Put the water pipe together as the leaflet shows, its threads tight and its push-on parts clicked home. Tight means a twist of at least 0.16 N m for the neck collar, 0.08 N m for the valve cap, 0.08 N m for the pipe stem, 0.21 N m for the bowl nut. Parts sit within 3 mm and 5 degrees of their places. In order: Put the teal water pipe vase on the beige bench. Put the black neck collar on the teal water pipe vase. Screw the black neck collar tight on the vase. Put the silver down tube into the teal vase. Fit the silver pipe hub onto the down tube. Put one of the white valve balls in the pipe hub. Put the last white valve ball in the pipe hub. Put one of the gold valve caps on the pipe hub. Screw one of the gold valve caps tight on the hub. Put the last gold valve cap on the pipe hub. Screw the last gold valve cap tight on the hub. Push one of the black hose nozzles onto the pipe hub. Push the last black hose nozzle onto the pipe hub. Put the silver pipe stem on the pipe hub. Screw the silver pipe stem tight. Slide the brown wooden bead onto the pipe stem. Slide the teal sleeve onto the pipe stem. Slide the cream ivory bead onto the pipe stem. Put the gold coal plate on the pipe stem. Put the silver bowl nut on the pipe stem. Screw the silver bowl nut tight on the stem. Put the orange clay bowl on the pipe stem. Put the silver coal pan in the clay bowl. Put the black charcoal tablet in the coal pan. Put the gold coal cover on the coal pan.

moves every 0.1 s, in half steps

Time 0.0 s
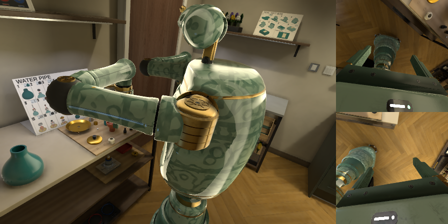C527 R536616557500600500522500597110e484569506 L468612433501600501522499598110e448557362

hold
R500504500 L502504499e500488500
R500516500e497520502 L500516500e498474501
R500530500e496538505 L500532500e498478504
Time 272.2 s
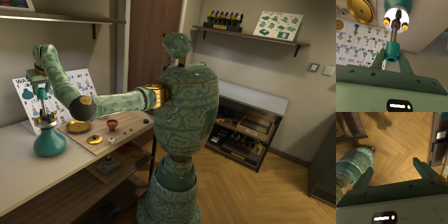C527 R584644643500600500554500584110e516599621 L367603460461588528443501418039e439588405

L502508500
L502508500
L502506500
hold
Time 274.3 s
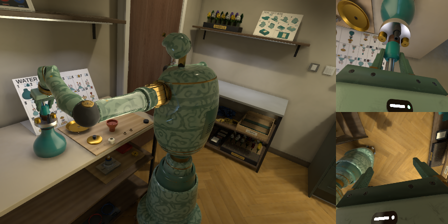C527 R584644643500600500554500584110e516599621 L367623460461588528443501418040e444590400

hold
hold
hold
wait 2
L509482494
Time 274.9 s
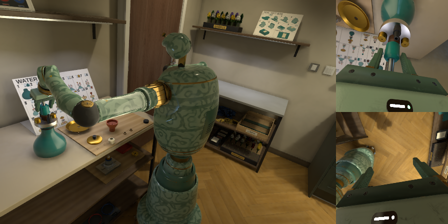C527 R584644643500600500554500584110e516599621 L367624460461588528443501418049e444590400

L517462487
L525448483
L525444483
L522458490500494500500
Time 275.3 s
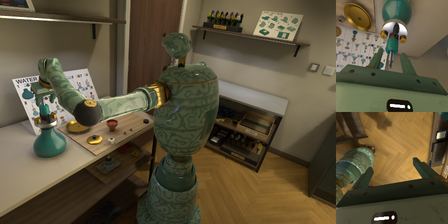C527 R584644643500600500554500584110e516599620 L372614457461588528443501418049e446587398

L518478497500486500500
L517496504500476500500
L517510510500468500500
L521520517500466500500
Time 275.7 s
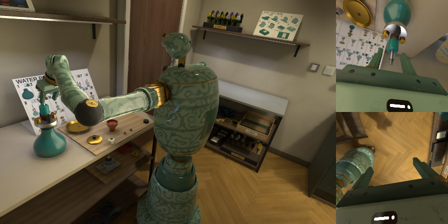C527 R584644643500600500554500584110e516599621 L376612458457588521458501409049e447587397

L525524525500466500500
L529528526500464500500
L532532529502464500500
L533534531501464498500
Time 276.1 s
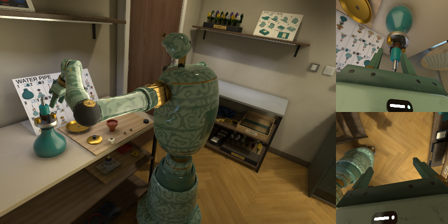C527 R584644643500600500554500584110e516599621 L382618464453588509484501401049e445589399

L534532528500464498500
L535532530500464500500e472508528
L535534530500464500500
L536532528500464500500
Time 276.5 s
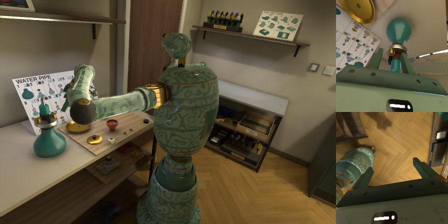C527 R584644643500600500554500584110e516599621 L389626471453588496511501401049e439591405

L539534525500464498500
L541534523500464498500
L541534523500464500500
L543534522500462500500
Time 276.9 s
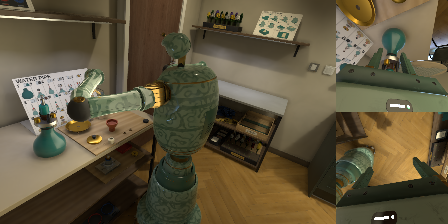C527 R584644643500600500554500584110e516599621 L398634476456588483538501407049e432594414

L544534518500462500500
L545532515500464500500
L547534515501464498500
L549534512501464498500
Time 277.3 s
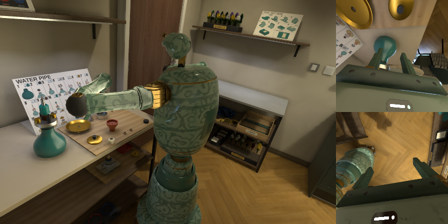C527 R584644643500600500554500584110e516599621 L408641480463588472562501421049e427593423

L550534510500462500500
L550532508500462500500
L551532506501464498500
L553534505501464498500
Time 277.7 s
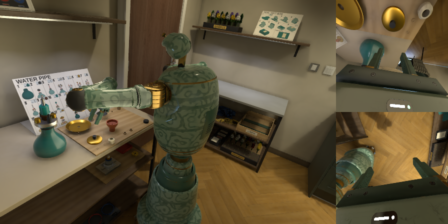C527 R584644643500600500554500584110e516599621 L419649482472588462581501442049e424592431

L553532505500464500500
L553532505500464500500
L553532505500464498500
L553532505501464498500
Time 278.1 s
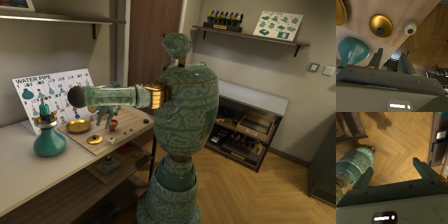C527 R584644643500600500554500584110e516599621 L430656483484588456594500466049e421592439

L549532506502464500500
L542534504500464500500
L536534503500466498500
L525534502501470498500
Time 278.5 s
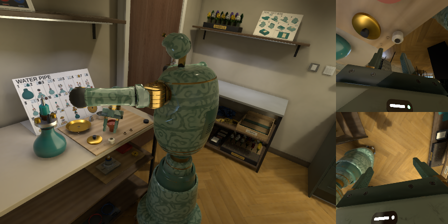C527 R584644643500600500554500584110e516599621 L440664484496588453600500493049e421596443

L515532500502476500500
L508528500
L504522501500496500500e503524497
L502514500e503518497
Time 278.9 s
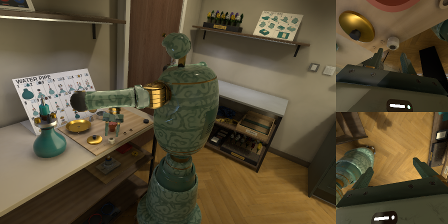C527 R584644643500600500554500584110e516599621 L442670485502588453600500504049e421601444

hold
hold
hold
L498502500
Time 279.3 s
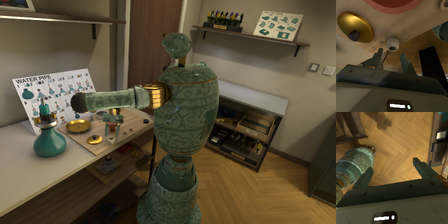C527 R584644643500600500554500584110e516599621 L442671484502588453600500504049e421601443

L498506500
L500510500
L500510500
L500510500
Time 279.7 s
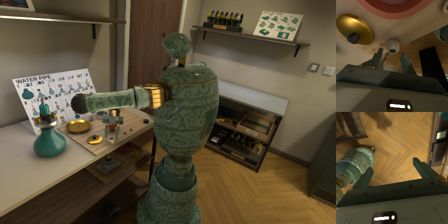C527 R584644643500600500554500584110e516599621 L442674485502588453600500504049e422603444

L500510502
L500510500
L500510500502500500500
L502510500
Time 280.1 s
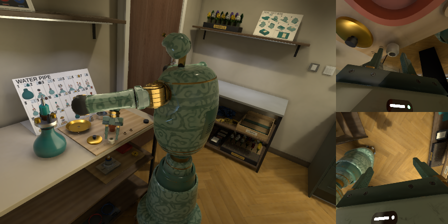C527 R584644643500600500554500584110e516599621 L442676485502589454600500504049e422604444

L502510500
L500508500
hold
hold
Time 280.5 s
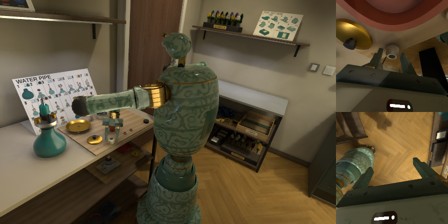C527 R584644643500600500554500584110e516599621 L442677485502589454600500504049e422606444

L502500500500502500460
L502500500500502500460
L500500498500500500463
hold
